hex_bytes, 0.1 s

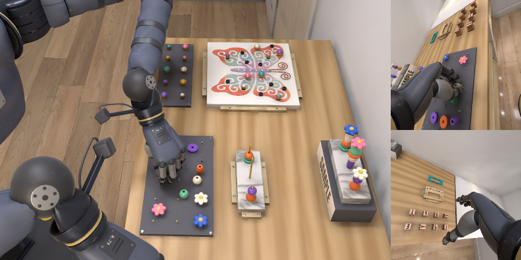R -78 647 299, 0 100 0, 91 0 -41, 96, tips 15 -12 123, 21 106 124, 4 106 125, -13 107 122, -28 104 102. L -76 870 668, 0 100 0, -54 0 84, 10, tips 15 -34 126, 24 -59 126, 6 -60 126, -10 -40 66, -22 -39 59. Camera 890, 0 73 68, 100 0 0

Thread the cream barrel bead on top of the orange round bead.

8008008008008008000008008008008008008008008008008008008008008008007F98087D8800800800FFF80D7C27E87F88097ED80081C7E98008007E980A8007EF
